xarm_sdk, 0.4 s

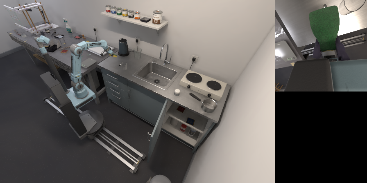R 585 17 604, 41 1 -91, 4 -100 0, 30. Base. Camera -293 -1335 1558, 49 49 -72, 70 -71 -1
arm.set_servo_cartesian([585.1, 17.1, 603.7, 179.9, -24.1, 2.3])
arm.set_gripper_position(354)
base.move(0.0, 0.0, 0.0)

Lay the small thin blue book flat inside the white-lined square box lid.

arm.set_servo_cartesian([584.8, 16.4, 604.0, 180.0, -24.1, 2.2])
arm.set_gripper_position(319)
base.move(-7.1, 41.6, 2.8)
